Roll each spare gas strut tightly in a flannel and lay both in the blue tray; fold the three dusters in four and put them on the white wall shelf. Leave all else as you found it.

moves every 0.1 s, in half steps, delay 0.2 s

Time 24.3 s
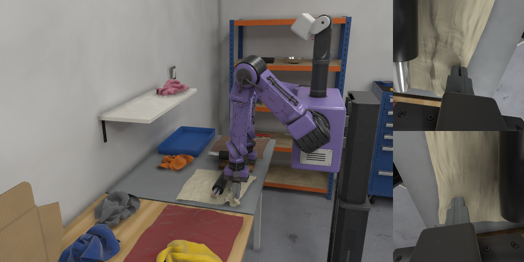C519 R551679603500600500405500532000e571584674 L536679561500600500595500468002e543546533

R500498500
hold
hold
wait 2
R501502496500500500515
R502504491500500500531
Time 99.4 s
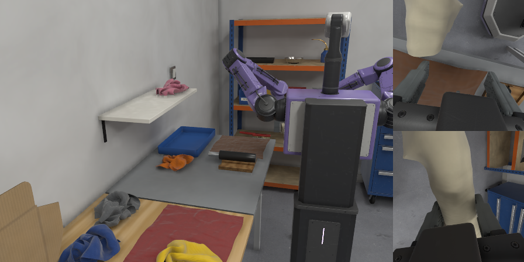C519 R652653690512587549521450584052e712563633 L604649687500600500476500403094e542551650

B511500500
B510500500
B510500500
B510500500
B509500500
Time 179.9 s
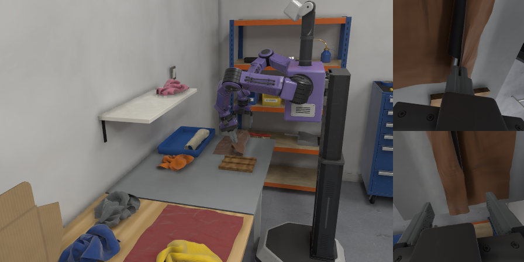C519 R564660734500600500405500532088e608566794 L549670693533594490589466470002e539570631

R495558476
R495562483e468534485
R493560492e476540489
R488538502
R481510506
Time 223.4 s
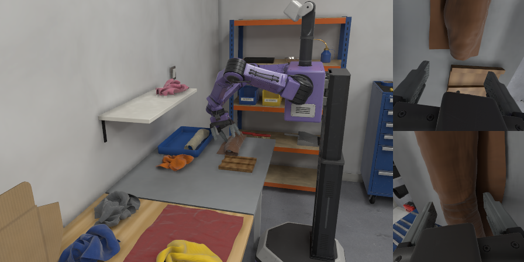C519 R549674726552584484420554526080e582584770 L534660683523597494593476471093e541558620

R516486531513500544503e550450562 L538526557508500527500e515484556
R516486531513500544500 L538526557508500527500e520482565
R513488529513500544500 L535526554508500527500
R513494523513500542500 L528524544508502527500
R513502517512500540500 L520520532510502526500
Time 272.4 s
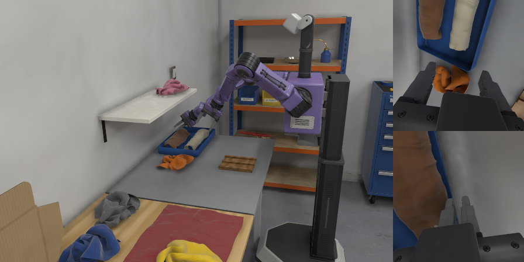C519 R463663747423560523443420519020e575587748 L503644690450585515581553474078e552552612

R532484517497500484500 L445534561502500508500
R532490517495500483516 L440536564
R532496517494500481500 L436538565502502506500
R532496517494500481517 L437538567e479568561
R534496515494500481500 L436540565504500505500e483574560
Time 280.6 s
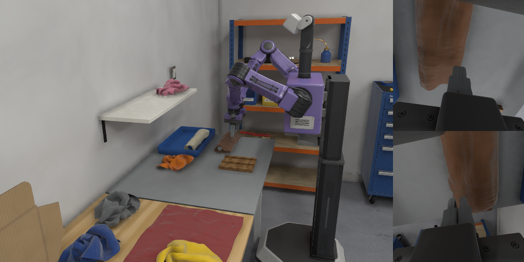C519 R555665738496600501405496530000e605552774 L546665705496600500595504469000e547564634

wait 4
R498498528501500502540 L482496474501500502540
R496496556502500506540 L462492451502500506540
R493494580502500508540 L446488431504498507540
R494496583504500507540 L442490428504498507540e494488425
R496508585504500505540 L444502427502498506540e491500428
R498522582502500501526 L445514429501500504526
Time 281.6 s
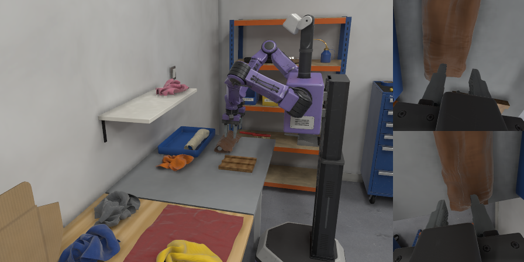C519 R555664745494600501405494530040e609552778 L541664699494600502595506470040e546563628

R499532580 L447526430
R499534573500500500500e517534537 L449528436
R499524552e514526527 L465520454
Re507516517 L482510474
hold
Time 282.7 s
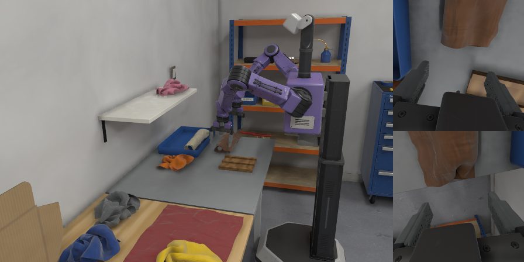C519 R554670766492600502405491530094e616558788 L527668681491600503595509470094e544565612

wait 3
R491496478501500502500 L507500529501500502500
R481494458501500504496 L513500557501500504496e499502551
R473492439502500506500 L518498580502500506500e501504571
R471492438502500508500 L520498588502500508497e504504576
R470492434502498508497 L521498590502498508500e509504579
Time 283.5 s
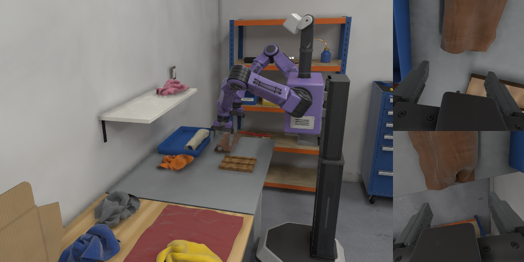C519 R553670763491600503405490530090e614558786 L528667685490599503595510470090e544565615

R470490436502498508495 L523498589502498508500e511506578
R470490434502498508500 L522498587502500508500
R469494440502500508495 L519502584504500507493
R475518458 L510524560
R481542479499500502496 L500544534502500501496
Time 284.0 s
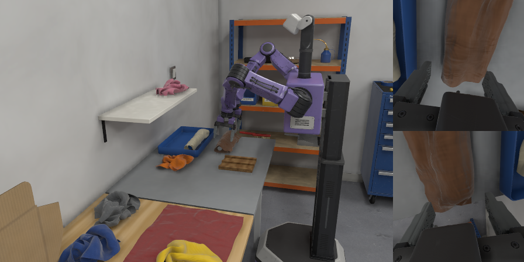C519 R547668749485599505405485529085e606554777 L532667704485599504595515471087e545566632

R488552495 L493552512
R490548501500500500496 L491548505500500500496
R492542502e476526497 L492542502
R494536502e481522499 L494536502
R498524501e487518500 L496524499
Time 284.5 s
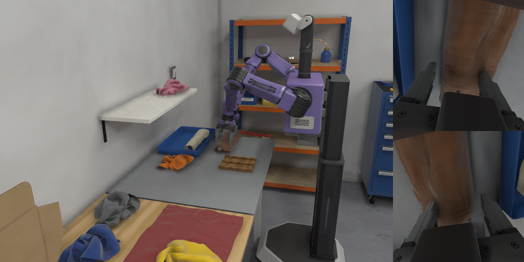C519 R542675744484599505406483529072e598557771 L533675712484599505594517471072e546571641

R498512501e493508498
Re498502499
hold
hold
R500500500500500500493 L500502500500500500493
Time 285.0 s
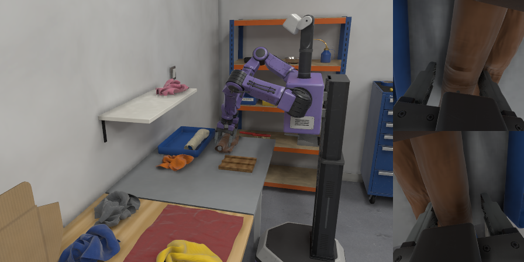C519 R542680744484598506406483529072e595560771 L532679712483599505594517471072e546574643

hold
R500500500500500500493 L500500500500500500493
hold
R500500500500500500493 L500500500500500500493
hold
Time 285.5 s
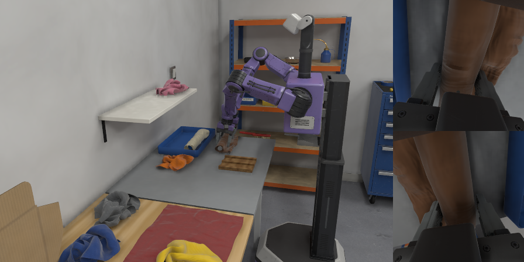C519 R542680744484598506406483529058e595560771 L532680712484599505594517471058e546574643

R498500501500500500493 L500500500500500500493
hold
R498500501498500501493 L500500500500502500493
hold
hold
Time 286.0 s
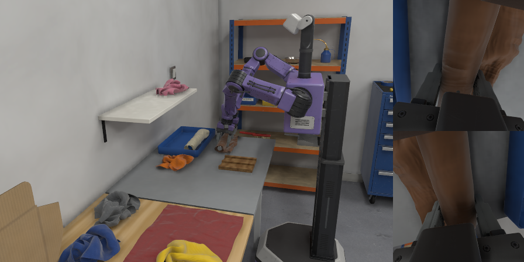C519 R542680744484599505406483528051e595560771 L532680712484599505594517472052e546574643

hold
R511494495499502498500 L513494494499500498500e498498492
R526490488498502492500 L528490487498500494500
R538488482497500489500 L540488481497502489500
R548488479496500487500 L550490479496502487500
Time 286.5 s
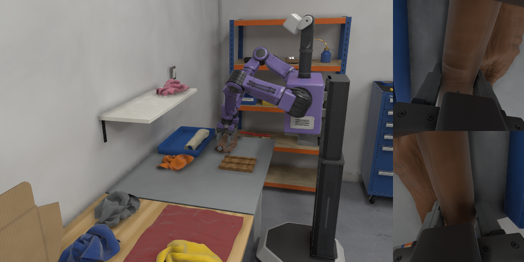C519 R542680744484599505406483528051e595560771 L532680712484599505594517472052e545574642

R552490478496502487500 L554492477495502485500
R554492477495502485500 L554494477495502485500
R552494478495500485500 L554494477495502485500e495498485
R552494478495500485500 L554494477495502485500e493502485
R552496478495500485500 L554496477493500485500
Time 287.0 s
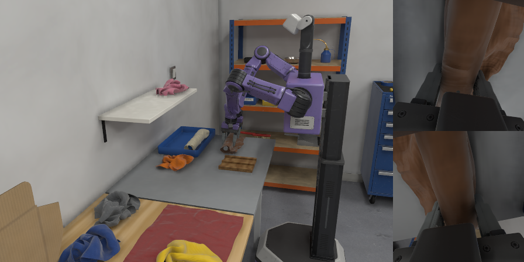C519 R552678740493600502405493529051e597559772 L541678708493600503596507471052e545573639

R552496478495502485500 L554496477493502485500
R552498478495500485500 L554498477495502485500
R551498476495500485500e505504509 L554498477495502483500
R551498476495502485500e505506509 L553498476495502483500
R551498476495502485500 L553500476495502485500
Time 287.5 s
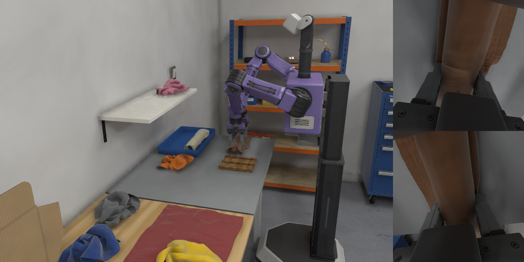C519 R562678736504600499404504529051e598558773 L552678703504600499596496471052e544572637

R550502479496502487500 L552504478495502485500
R545506482497500489500 L547506482496500487500
R532506488 L532506488
L517502493
R506500498499502498500 L508500498499502498500
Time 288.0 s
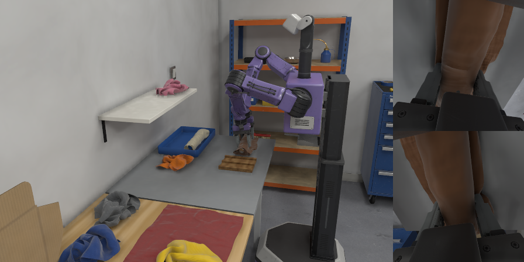C519 R573679731515599496405515528051e598559774 L563679699515599496595485472052e543573635

hold
L502498499
hold
hold
R498494501500500500519 L499494498500502500518
R498490501500500500526 L499488498500502500523
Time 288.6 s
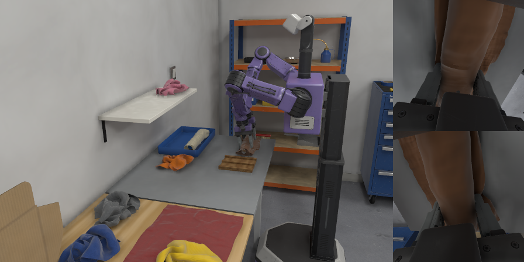C519 R575680731517598495406518528051e598560774 L565680698516599495594483472052e543574636

R496476501 L496472501
R496466501500500500508 L492456502500500500505e501484481
R492456500 L490444503
R494456500 L489440499500500500503
R492464494499500498500 L483450478501500502500
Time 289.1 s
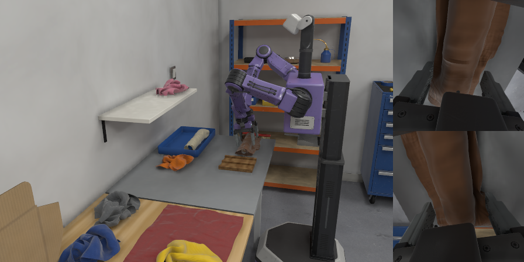C519 R574675731517598495406517528085e600558775 L564674698516599495594483471080e544572634

R493478490499500496500 L473460454502500506504
R491486484498502492500 L468470435502500508500
R490490480498500492500 L465474427503500510503e505470421
R490492480498500492500 L465474425503500510500e507476419
R490494480498500492500 L465474427501500510500e510478417
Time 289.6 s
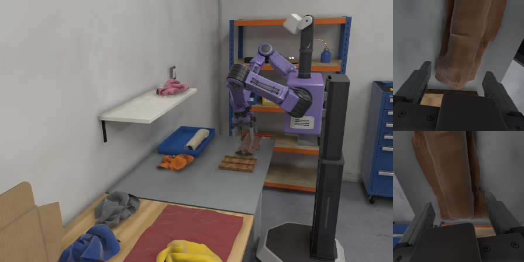C519 R572669729519598494406520529085e603556775 L559665691513599496595487471090e544565625

R489498470497500490500 L465476433501500510500
R487504458497500490500 L466478441500500508503
R484508448497500489500 L463480446502500508500
R483510443497500489500e456528472 L462480449502500508500
R483510443497500489500 L460480450503500510500
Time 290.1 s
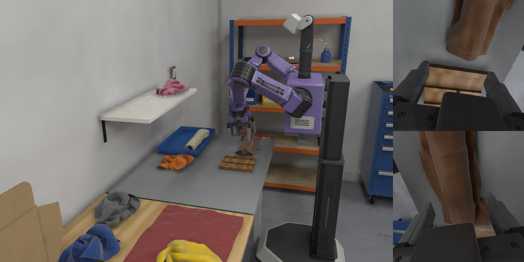C519 R570669723526596493408527528085e598558772 L552660676506600498595494471093e547560608

R486512446497500490492 L463482453501500510500
R494524460 L476486468
R505534474497500497493 L488494483
R512546486498500499493
R515546493
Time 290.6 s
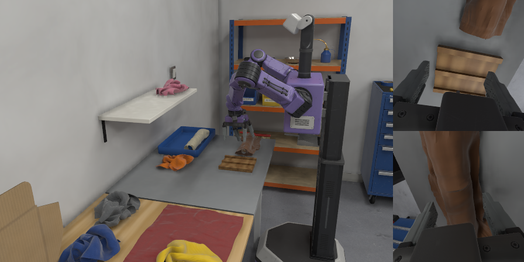C519 R567672712532594491410534527073e589563766 L545656667500600500596500471093e550558596

R511534497
hold
hold
hold
hold
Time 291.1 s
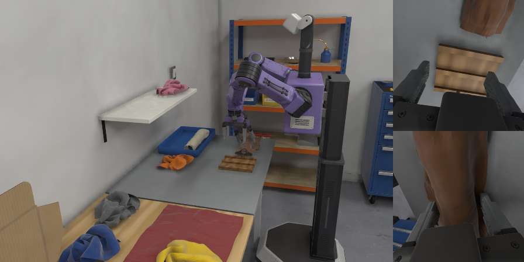C519 R569679711533594490410534527070e586568764 L545656667500600500596500471093e551558595

hold
R500500500500500500460
R500500500500500500460
R500500500500500500460
R502500499500500500490
R502500499500500500490
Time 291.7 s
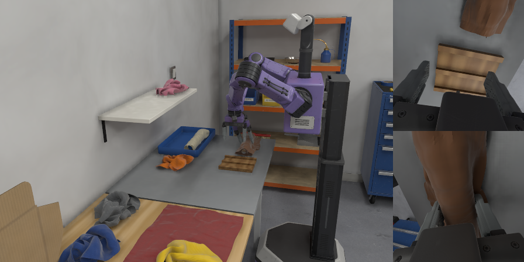C519 R569679711533594490410534527052e586568764 L545656667500600500596500471093e551558595

R502500499500500500490
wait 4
R500492500 L495492485e505506475
R500486500 L491486469
R500478500 L487480456
R499474498 L487480452
R501472498 L487480452
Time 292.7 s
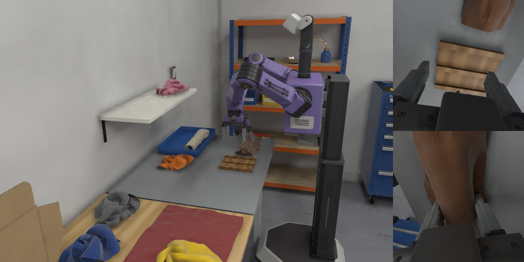C519 R569679711533594490410534527052e586567764 L543655664500600500596500471093e551559592

R500466500 L488480453
R498454501 L489478455
R498442501 L488476460
R500434500 L488474462
R502432499e527470513 L491474463e525514457
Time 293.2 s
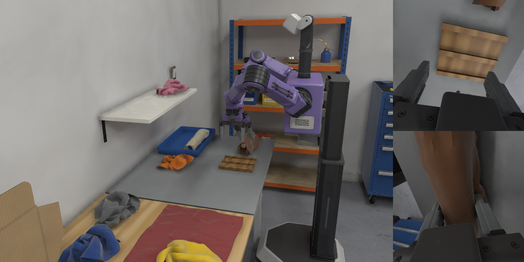C519 R569672711533594490410534527052e589564765 L541651654500600500596500471093e557560581

R502432499 L491474463
R500432500 L491476463
R500432500 L489476464
R499432498 L489474464
R501432498 L491474463
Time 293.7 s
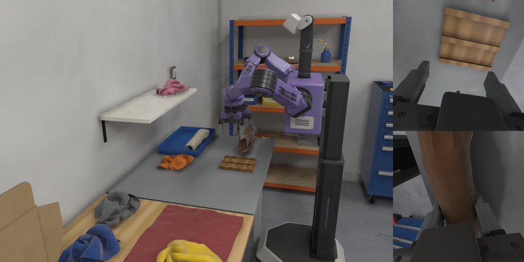C519 R569659711532594490410534527052e594557767 L538645646500600500596500471093e562562572

R500432500 L491474463
R500432500 L491474463
R500432500 L489474464
R500432500 L489474464
R500434500e525482505 L491476465500500500500e520532469
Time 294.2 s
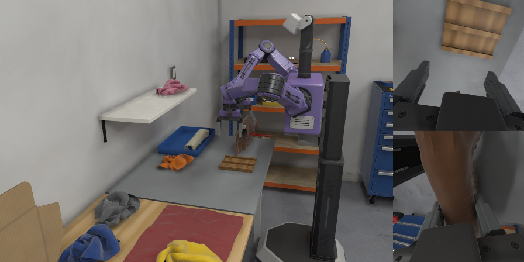C519 R569646711532594490410534527052e601551768 L536640639500600500596500471093e568565564

R502452499 L494484475
hold
hold
L500498500
hold
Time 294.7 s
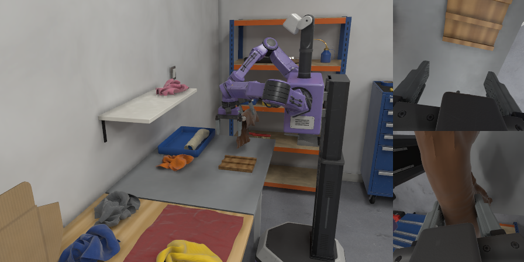C519 R569636711532594490410534527052e605547769 L534636633500600500596500471093e572570559

R500494500
hold
hold
L501500498
hold
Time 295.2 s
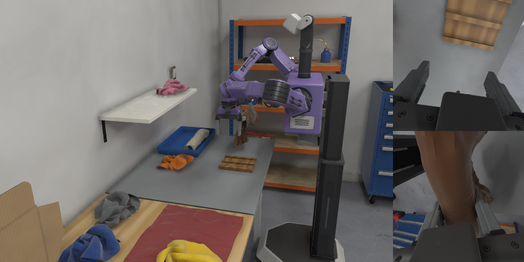C519 R569636711533594490410534527052e605547769 L534636633500600500596500471093e572570559

hold
hold
hold
hold
hold
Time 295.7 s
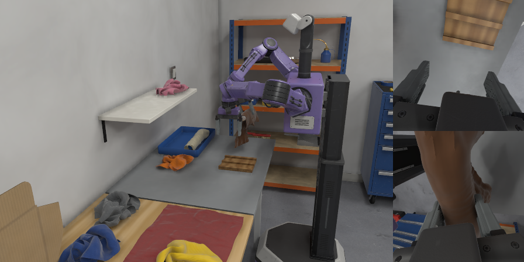C519 R569636711533594490410534527052e605547769 L534636633500600500596500471093e572570559

hold
hold
hold
hold
hold
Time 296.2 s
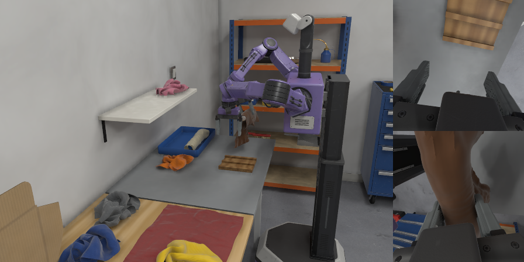C519 R569636711533594490410534527052e605547769 L534636633500600500596500471093e572570559

hold
hold
L508512520515500495500
L514522540529500491500
L519532555540500488500
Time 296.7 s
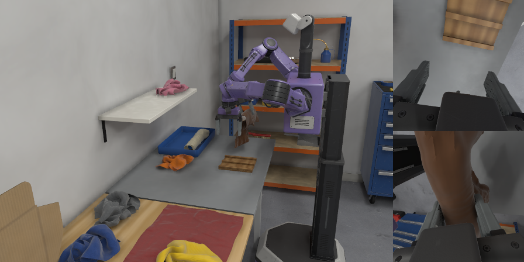C519 R569636711533594490410534527052e605547769 L534636633500600500596500471093e572570559

L518534559544500487500
L520534561547500488500
L520532561548500487500
L520530561548500487500
L517528557544500487500
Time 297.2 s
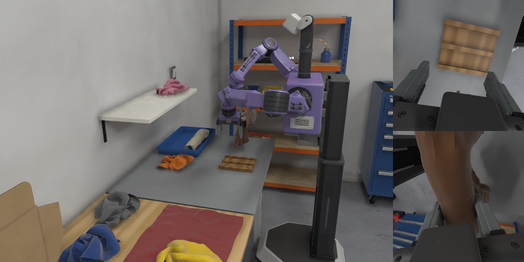C519 R569636711533594490410534527052e605547769 L538643645509595528596500471093e572578556

L512518540533500490500
L506510521
hold
L502500501
hold
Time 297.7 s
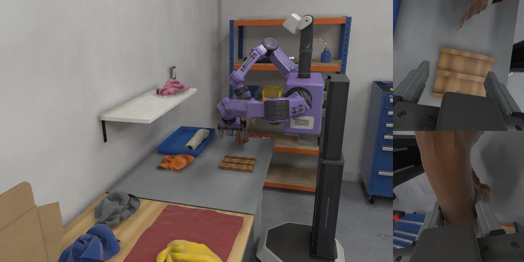C519 R569636711533594490410534527052e605547769 L540648653516585550596500470093e572585554

hold
R519498494
R536500489
R552502484
R554504484
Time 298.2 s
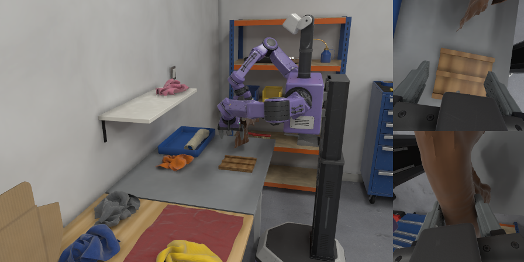C519 R571637710533594490410534527052e606547769 L540648654516585551596500471093e572585554

R550508485
R544512487
R534518490
R527522492
R510528497
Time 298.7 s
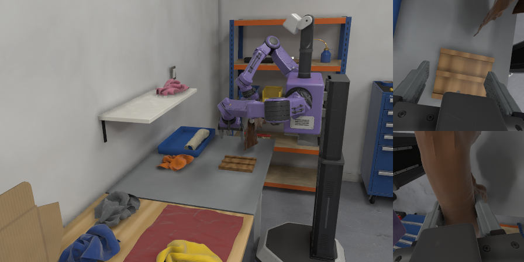C519 R581639707532594490410534527052e608545769 L541648654516585551596500471093e572585554

R494530502
R475532508
R460532514
R453530516
R448528516e466530498
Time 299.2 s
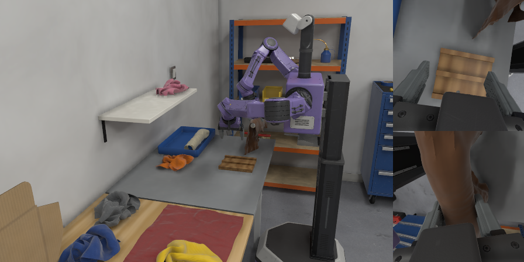C519 R581646707533594490410534527052e605547768 L541648654516585551596500471093e572585554

R448530516e466532498
R448532516
R450534515
R452534515
R454536514
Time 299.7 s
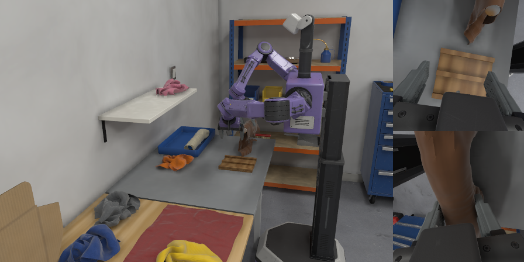C519 R570654710533594490410534527052e598553768 L540648654516585551596500471093e572585554

R454536514
R456536513
R456536513
R458538513
R458538515
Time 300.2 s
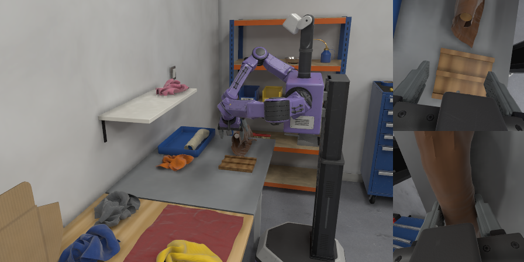C519 R560663713533594490410534527052e591560766 L540648654516585551596500471093e572585554

R458538515
R460536512
R462534512
R466530510
R469526509e484536494
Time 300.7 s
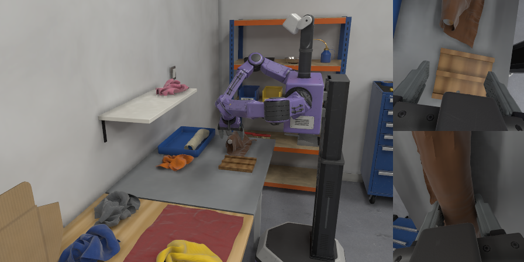C519 R551672716533594490410534527052e586568764 L540648654516585551596500471093e572585554

R473522508
R477516507
R483512505
R487510504
R490508503
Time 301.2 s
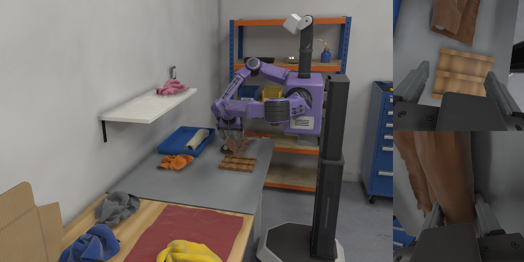C519 R545678718533594490410534527052e582575762 L541648654516585551596500471093e572586554

hold
hold
hold
R498500501500500500517
R496492501501500502523 L499500504498498501500
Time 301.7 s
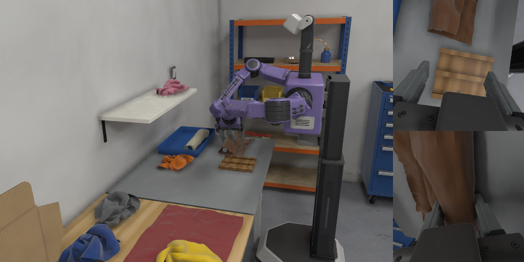C519 R544679719533594490410535527052e581577761 L541648653515585551596500471093e572586554

R493476504 L497506518490496509500
R490462507500500500506 L498512534480494517497
R488452510 L498516549473494523500
R488452516500500500500 L498518555472494525500e436408586
R496462537501500502500 L499520559471494530500e438406605
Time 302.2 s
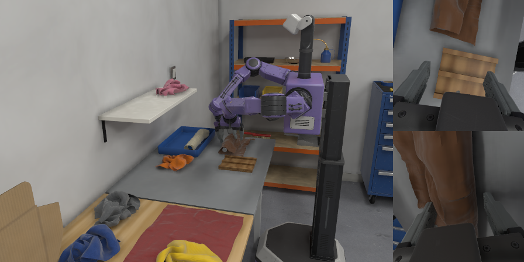C519 R542675719533594490410534527080e582575762 L540649657510589545596503473090e569581556

R509472558502500506505 L501522558470494532497e442406626
R521482575502500506500 L502524560471496534500
R523484583502500508503 L505524563471496534500
R524484585502500508500e549482558 L505524563471496534500
R522486581502500508500 L503524564473496533496
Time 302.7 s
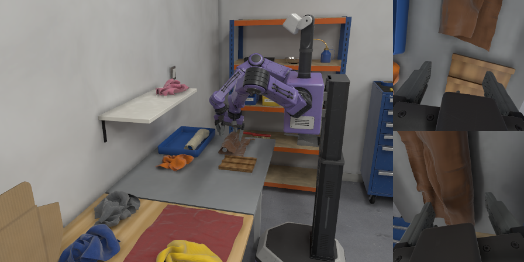C519 R543668729530595491409531528089e587570767 L540654669488596524595518474087e556561580

R521490569502500508500 L504530576482498529500
R518494553502500508500 L507536592492498521500e490496653
R515496542502500508500 L510544601501500516500e490518639
R514498538502500506500 L511546605504500513497e495532627
R513500536504500505500 L512546607506500513500e501538621
